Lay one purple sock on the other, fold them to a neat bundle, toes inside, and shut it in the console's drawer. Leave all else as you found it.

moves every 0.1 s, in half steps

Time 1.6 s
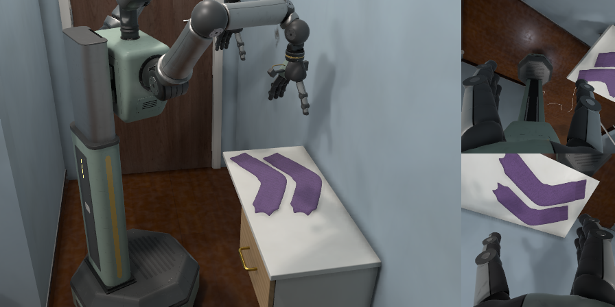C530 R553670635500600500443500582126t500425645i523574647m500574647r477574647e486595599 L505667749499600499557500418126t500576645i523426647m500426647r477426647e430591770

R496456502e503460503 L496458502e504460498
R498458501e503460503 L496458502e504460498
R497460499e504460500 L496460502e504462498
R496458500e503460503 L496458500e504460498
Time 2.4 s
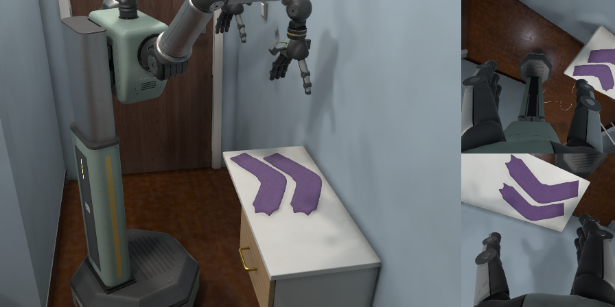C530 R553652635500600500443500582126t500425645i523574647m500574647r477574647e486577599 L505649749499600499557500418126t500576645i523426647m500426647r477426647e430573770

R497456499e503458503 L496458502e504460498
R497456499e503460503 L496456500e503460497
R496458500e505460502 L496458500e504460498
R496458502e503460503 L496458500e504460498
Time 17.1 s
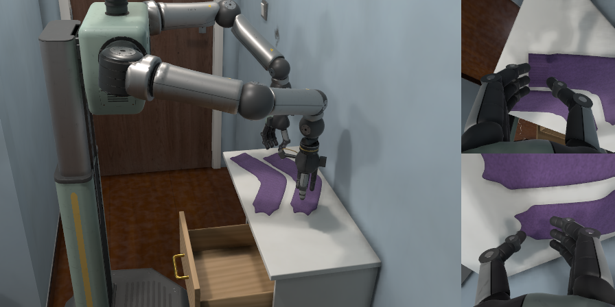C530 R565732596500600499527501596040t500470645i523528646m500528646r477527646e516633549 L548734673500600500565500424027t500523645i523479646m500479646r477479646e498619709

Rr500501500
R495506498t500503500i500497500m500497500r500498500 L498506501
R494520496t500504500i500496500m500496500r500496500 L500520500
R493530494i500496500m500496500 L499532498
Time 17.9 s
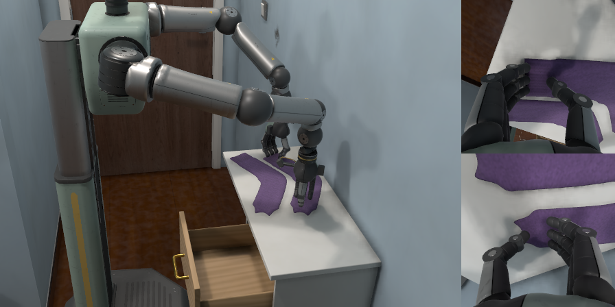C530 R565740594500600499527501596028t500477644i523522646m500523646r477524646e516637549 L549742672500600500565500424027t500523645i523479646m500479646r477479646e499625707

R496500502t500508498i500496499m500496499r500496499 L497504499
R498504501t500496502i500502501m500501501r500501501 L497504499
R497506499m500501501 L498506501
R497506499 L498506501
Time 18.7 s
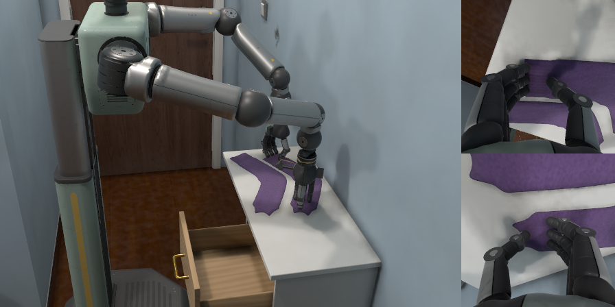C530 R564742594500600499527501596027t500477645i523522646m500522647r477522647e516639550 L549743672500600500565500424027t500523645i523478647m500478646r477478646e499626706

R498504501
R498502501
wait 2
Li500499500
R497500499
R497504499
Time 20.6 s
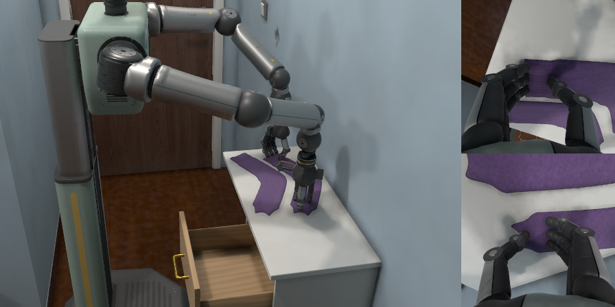C530 R564743595500600500527500596027t500477645i523521647m500521646r477521646e515639550 L549743672500600500565500424027t500524645i523478647m500478647r477478646e499626706

R500504504 L501504497r500505500
R500504504i500495500r500496500 L502504495t500495500i500505500m500505500r500505500
R500506504t500505500i500495500m500496500r500496500 L502504495t500495500i500505500m500505500r500505500
R499504503t500505500i500496500m500496500r500496500 L501504493t500495500i500505500m500505500r500505500
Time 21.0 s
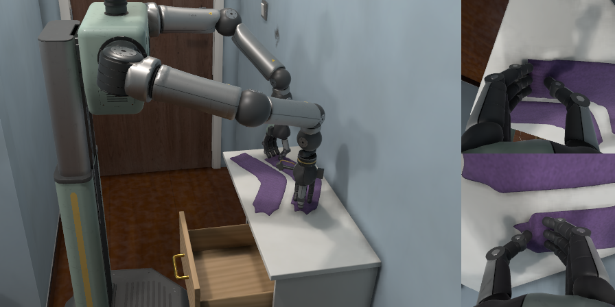C530 R565743596500600500527500596018t500481645i523516646m500516646r477517646e516640552 L550743672500600500565500424018t500519645i523483647m500483646r477482646e499626705

R497504503i500496500m500496500 L501504493t500495500i500505500m500505500
R498504505t500504500i500496500m500496500r500496500 L502504495t500495500i500505500m500505500r500504500
R498504505t500504500i500496500m500496500 L502506495t500495500i500505500m500505500r500504500
R498506505t500504501i500496501m500496501r500497501 L502504495t500496500i500505500m500505500r500504500
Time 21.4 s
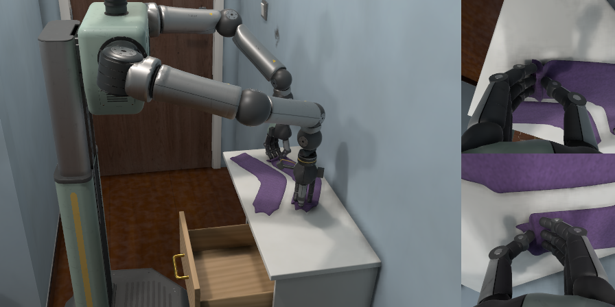C530 R565743597500600499527501596009t500485645i523511646m500512646r477512646e516640553 L551743671500600500565500424007t500514645i523488646m500488646r477487646e500626704

R498506505t500504501i500496501m500496501r500497501 L500504496t500496500i500505500m500505500r500504500
Rt500505500i500496500m500496500r500497500 Lt500496500i500505500m500505500r500504500
R498506501t500506500i500495500m500495500r500496500 Lt500495500i500505500m500505500r500504500
Rt500506500i500495500m500495500r500496500 Lt500495500i500505500m500505500r500504501
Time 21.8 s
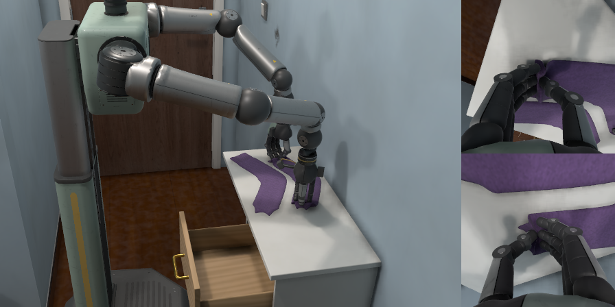C530 R565743598500600499527501596000t500489645i523506647m500507646r477509646e516640554 L551743670500600500565500424001t500510645i523494647m500492647r477492646e500626703

Rt500505500i500495500r500496500 Lt500499500i500505500m500501500r500504501
Rt500506500i500496500m500495500r500496500 L497506499m500501499r500505500
Rt500506500r500495501 Li500503500r500506500
Rt500502499m500495499r500495500 Lt500495498i500501499m500504499r500501499
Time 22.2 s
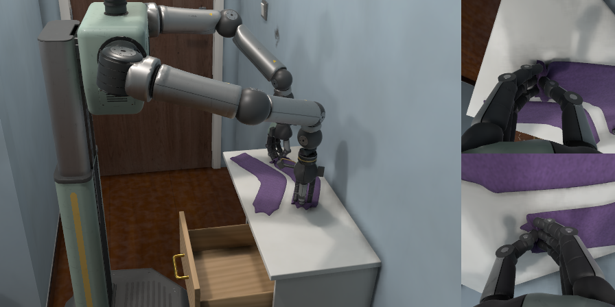C530 R566743598500600499527501596000t500493646i523501647m500505648r477505647e516640554 L551743670500600500565500424001t500510646i523498647m500492647r477497647e500626703

Rt500504498m500496498r500499499 Lt500491496i500502498m500506498r500501498
Rt500509496i500497499m500493497r500498498 Lt500489495i500504498m500508498r500502498
Rt500512495i500495498m500492497r500497498
Rt500513494i500495498m500491497r500496498
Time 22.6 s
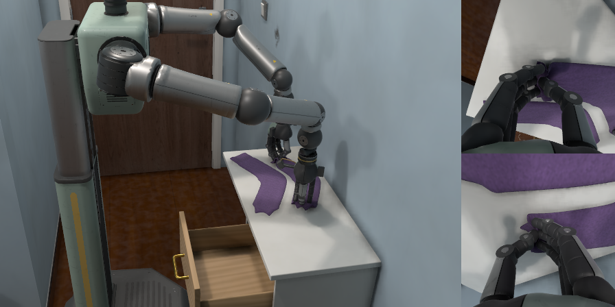C530 R566743598500600499527501596000t500493646i523498646m500506648r477502646e516640554 L551743670500600500565500424000t500509645i523502645m500492647r477499645e500626703

hold
hold
hold
R496500500 L497498499
R496490500501500502500 L497488499
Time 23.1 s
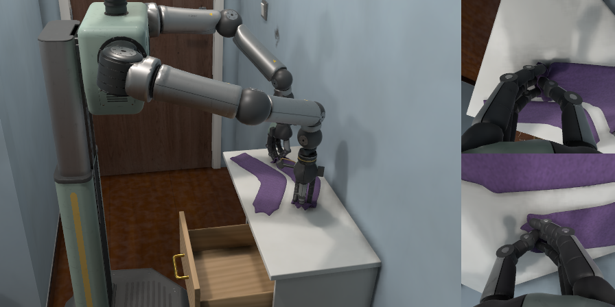C530 R565743598500600499527501596000t500494645i523496645m500507648r477500645e516639554 L551742670500600500565500424000t500508645i523502645m500491648r477500645e500626703

R497476499 L497474499
R497464499 L496462500
R496464500 L496464500
R495474498 L496476500
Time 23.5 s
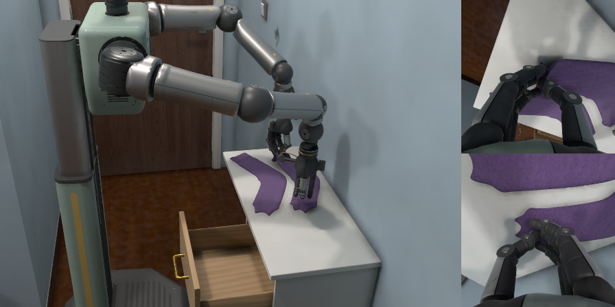C530 R565736598499600500527500596000t500495645i523496645m500507649r477499644e516636552 L551736670500600500565500424000t500508645i523502645m500491648r477500645e499622705

R497486499 L497488499
hold
Rt500499500i500508502m500497498r500505502
hold
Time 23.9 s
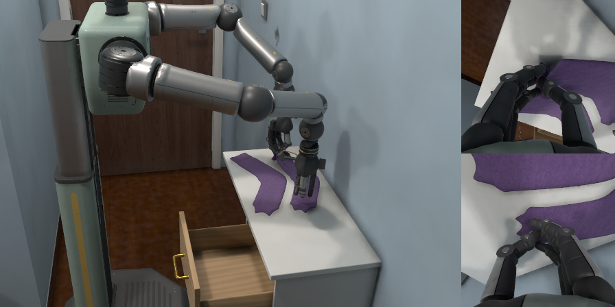C530 R565736598499600500527500596000t500495645i523496645m500507649r477500645e516636551 L551735670500600500565500424000t500508645i523502645m500491648r477500645e499621705

hold
Rt500502499m500496498r500502501
Ri500501500 L497498499
L497498499
Rt500503499r500499500
L497498499
hold
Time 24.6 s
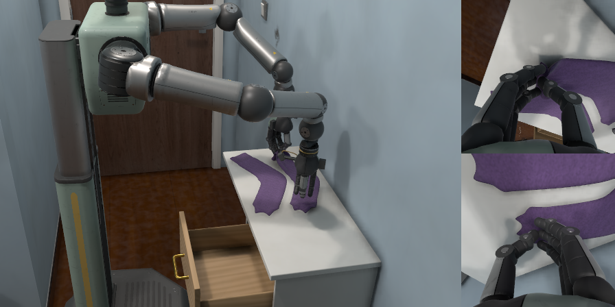C530 R565736598499600500527500596000t500493646i523503646m500507648r477503646e516636551 L551735669500600500565500424000t500508645i523502645m500491648r477500645e499621705

hold
hold
hold
hold
hold
Rt500502499
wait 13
Rm500497499
hold
hold
hold
hold
hold
hold
R496500502500502500500t500497499i500505500m500501499r500505500
R497500503t500486500i500515501m500512500r500516501
R497500503500502500500t500478499i500522500m500515499r500521500
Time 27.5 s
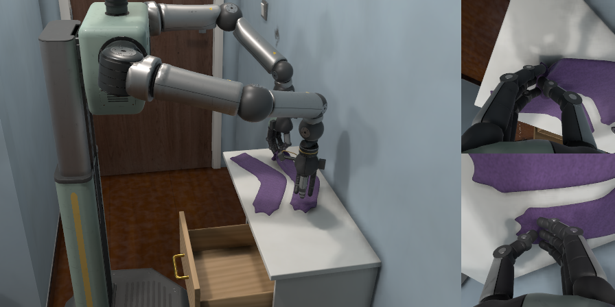C530 R565736598499600500528500596001t500490645i523507646m500509647r477507647e516636552 L551735669500600500565500424000t500508645i523502645m500491648r477500645e499621705

R499500503t500478500i500519500m500519499r500519500
R498500501500502500500t500485500i500515500m500514499r500515500
R496500502t500492500r500509500
R496500502502502499500
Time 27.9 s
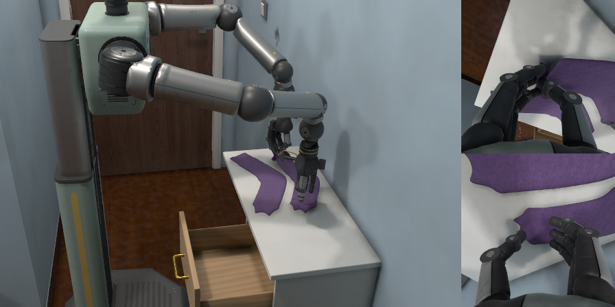C530 R565736599499600500529500596040t500470645i523528647m500528647r477528647e516636553 L551735669500600500565500424000t500508645i523502645m500491648r477500645e499621705

R497500503
R498502501499502498500
R498508501
R498518501
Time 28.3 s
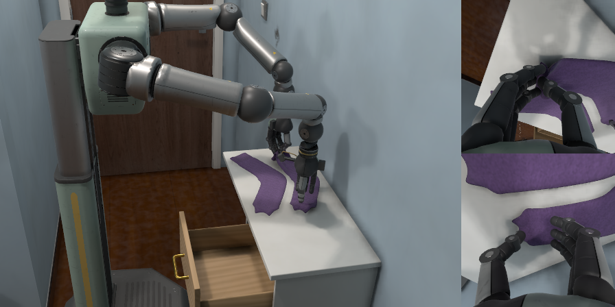C530 R566738599500600500530500595042t500469645i523529647m500529647r477529647e516637553 L551735669500600500565500424000t500508645i523502645m500491648r477500645e499621705

R496526502
R496530500
R497522499
R497512499
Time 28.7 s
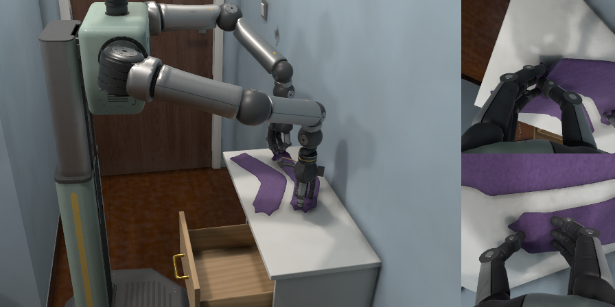C530 R566743600500600500530500595042t500469645i523528647m500528646r477529646e516640555 L551735669500600500565500424000t500508645i523502645m500491648r477500645e499621705

R497506499
Ri500501500
Rm500501500
hold
Rt500501499
Ri500502500
Rt500502499i500499500m500500501r500499500
R498504501t500505500i500496500m500496500r500496500
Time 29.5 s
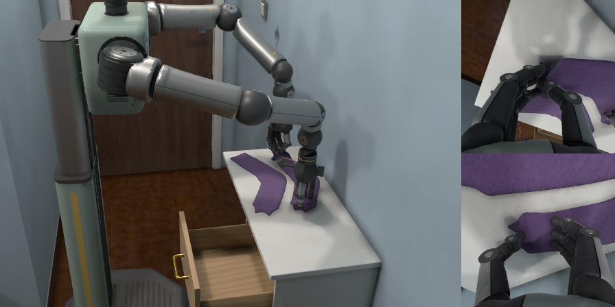C530 R566743600500600500530500595041t500470644i523528646m500528646r477528646e516640555 L551735669500600500565500424000t500508645i523502645m500491648r477500645e499621705

R499504503
R497504503i500496500m500496500r500496500
R497504503t500504501i500496501m500496501r500496501
R498504505t500504501i500496501r500496501
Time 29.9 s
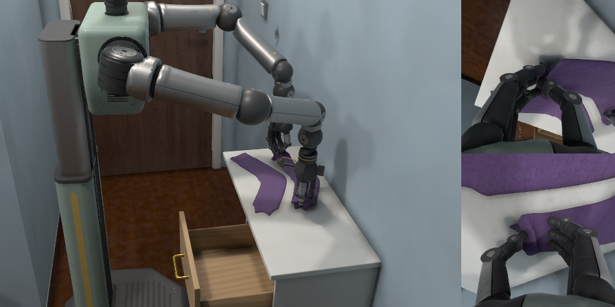C530 R566743601500600500530500595032t500473645i523523646m500523646r477524646e516640557 L551735669500600500565500424000t500508645i523502645m500491648r477500645e499621705

R498504505t500504500i500496500m500496500r500496500
R498504505t500505500i500495500m500495500r500495500
R498504505t500506500i500495500m500495500r500495500
R498504505
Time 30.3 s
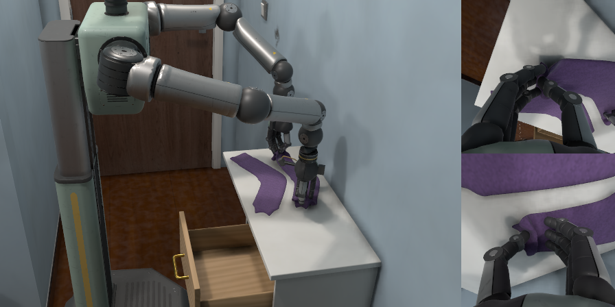C530 R567743602500600500530500595023t500477645i523518646m500518646r477518646e516641559 L551735669500600500565500424000t500508645i523502645m500491648r477500645e499621705

R498504505t500505500i500496500m500496500r500496500
R498504505t500505500i500496500m500496500r500496500
R499504507t500505500i500496500m500496500r500496500
R499504507t500505500i500496501m500496501r500496501
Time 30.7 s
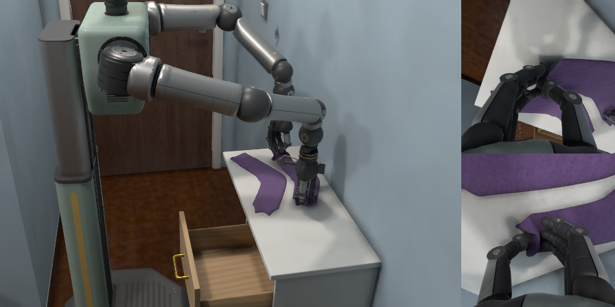C530 R567743603500600500530500595013t500483645i523513646m500513646r477513646e516641561 L551735669500600500565500424000t500508645i523502645m500491648r477500645e499621705

R498504505t500505500i500496501m500496501r500496501
R497504503t500505500i500496500m500496500r500496500
R496504502t500505500i500495500m500495500r500495500
Rt500505500i500495500m500495500r500495500
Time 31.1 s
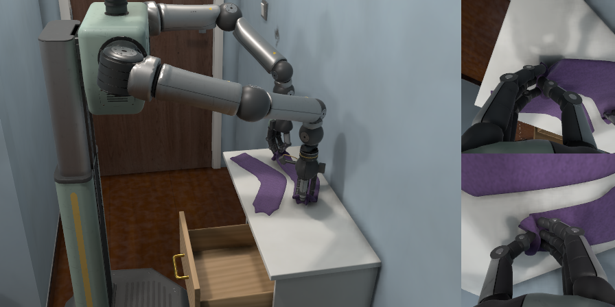C530 R567743604500600500530500595003t500487645i523508646m500508646r477508646e516641562 L551735669500600500565500424000t500508645i523502645m500491648r477500645e499621705

Rt500505500i500495500
Rt500501500i500495500m500495500r500495500
Ri500495500m500498499r500495500
Rt500502499i500498500m500498499r500498500
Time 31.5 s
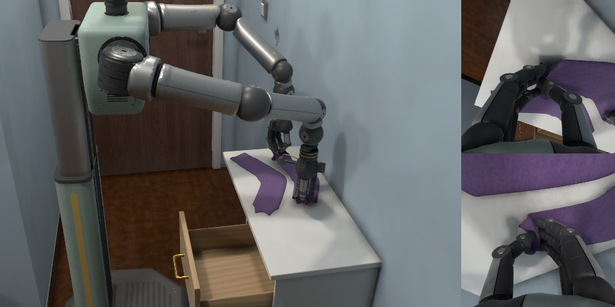C530 R567743605500600500530500595002t500488646i523503647m500507647r477503647e516641562 L551735669500600500565500424000t500508645i523502645m500491648r477500645e499621705

Rt500506498i500499499m500496498r500499499
Rt500510496i500498498m500494498r500498498
Rt500512495i500497498m500493497r500497498
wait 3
Rm500492498
hold
R495498498 L496494500
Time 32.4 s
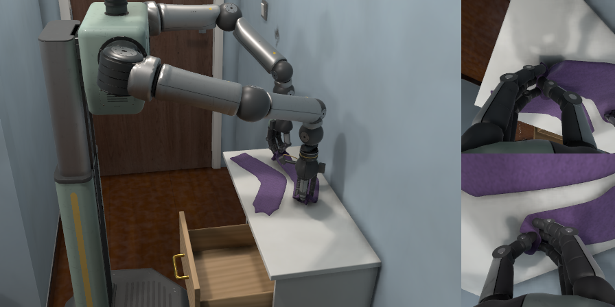C530 R567743604500600500530500595001t500489645i523500645m500508647r477501645e516641562 L551735669500600500565500424000t500508645i523502645m500491648r477500645e499621705

R492486497 L491484500
R488468497 L482472499
R481446498 L469464499
R474434496 L455464498500498500500
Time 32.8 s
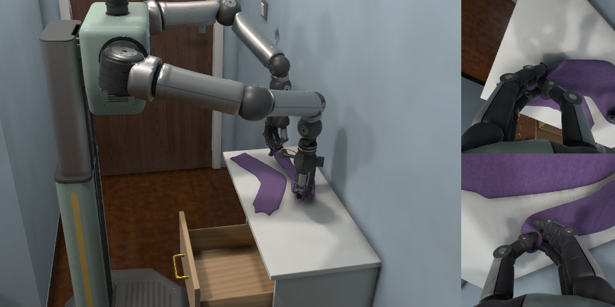C530 R565735604500600500530500595000t500492644i523500645m500509648r477500645e516637557 L547729669500600500565500424000t500508645i523502645m500491648r477500645e498617709

R463438495e502464462 L445476499
R451456494501498502500e503460463 L443488500
R439476493e501460464 L439496502
R432492491500498500500e501464469 L441500501
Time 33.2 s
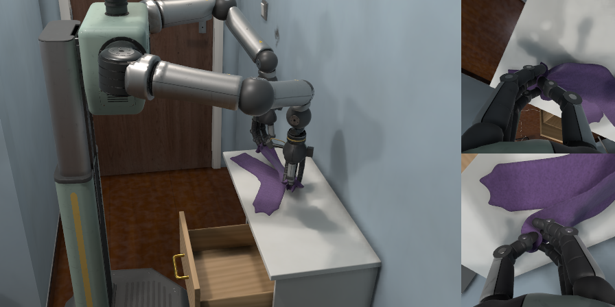C530 R554727603500600500529500596000t500492644i523500645m500509648r477500645e517629547 L534727669500600500565500424000t500508645i523502645m500491648r477500645e494615717

R428498491500498500500e496478467 L440504499
R430508490501498502500e493498470 L444512497
R437522492501498502500e494512478 L450526497
R446536492 L460538494
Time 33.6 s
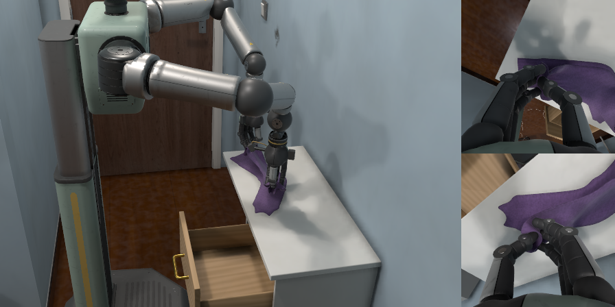C530 R540731601500600501528499596000t500492644i523500645m500509648r477500645e516627540 L523732669500600500566500424000t500508645i523502645m500491648r477500645e492616721

R462544493 L472542495
R478538495500498500500 L483532497
R485530496 L486524498
R490516498 L492512497
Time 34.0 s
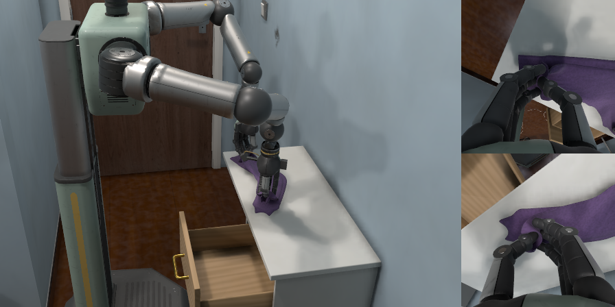C530 R536738601500600501527500596000t500492644i523500645m500509648r477500645e515632539 L520738668500600500566500424000t500508645i523502645m500491648r477500645e492621721

L495504498
hold
hold
R500502500 L501502502
R503504501 L504504505
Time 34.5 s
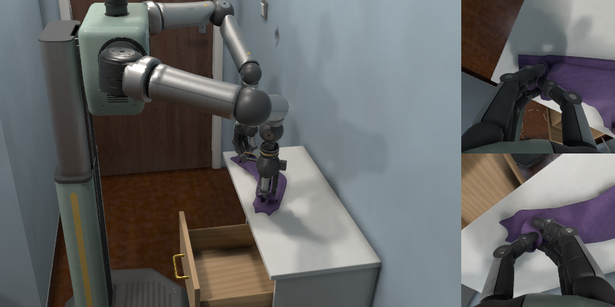C530 R536739600500600501527500596000t500492644i523500645m500509648r477500645e515633539 L520739668500600500566500424000t500508645i523502645m500491648r477500645e492622721

R503504503 L505504506
R504504505 L505504506
R504504505 L505504506
R503502503 L504502505
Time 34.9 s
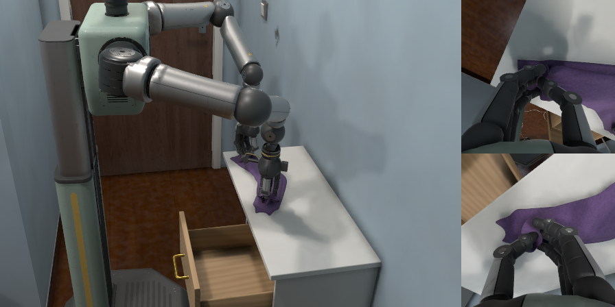C530 R537740601500600500527500596000t500492644i523500645m500509648r477500645e515634540 L521740669500600500566500424000t500508645i523502645m500491648r477500645e492622721

R503500501 L502500504
L501500502
hold
hold
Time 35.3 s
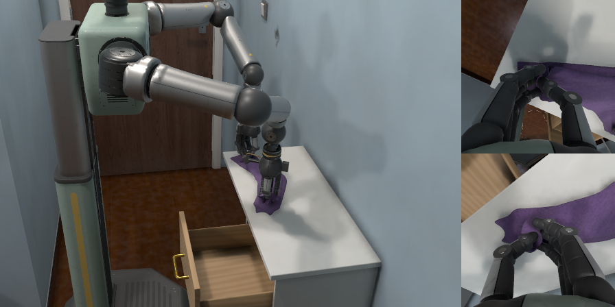C530 R537741601500600501527500596000t500492644i523500645m500509648r477500645e515634540 L522740670500600500566500424000t500508645i523502645m500491648r477500645e492623721

L497498499
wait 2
R496496495 L495494502m500508497
R494492492t500501499i500506501m500498498r500506501 L492492506t500498498i500492501m500501498r500493501
R495490489t500487501i500520502m500511499r500520502 L492490506t500514500i500477502m500487499r500480502
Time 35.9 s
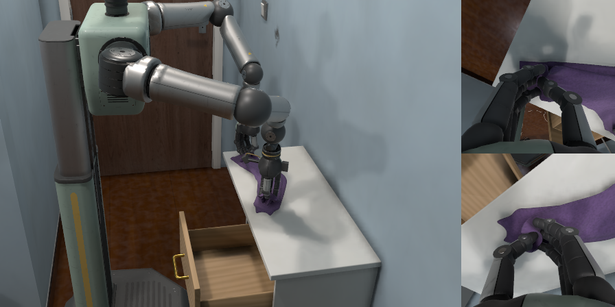C530 R537740601500600501527500596000t500492644i523501645m500509648r477501645e515633539 L521740671500600500566500424000t500508645i523502645m500491648r477499645e491622722

R495490489t500476501i500529502m500521499r500528502 L489490505t500526500i500466502m500482499r500475502
R493494490t500475501i500523501m500523499r500523501 L489494505t500528501m500480500r500472501
R493498490t500482500i500518500m500516499r500518500 L491498504t500520500i500480500m500483500r500480500
R492498488 L491498504
